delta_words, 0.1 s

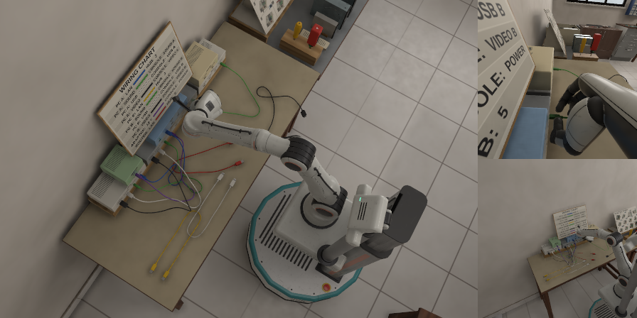R -71 1907 917, -34 87 35, 74 1 68, 3, tips 20 49 153, 25 84 157, 10 63 91, -14 60 81, -31 59 73. Base. Camera 1973, 5 94 33, 100 -6 0

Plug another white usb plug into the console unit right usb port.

R right 28 up 26 near 17 tipright 1 open 4t504498501i500503499m499500508r500496506l501497508 B500500500
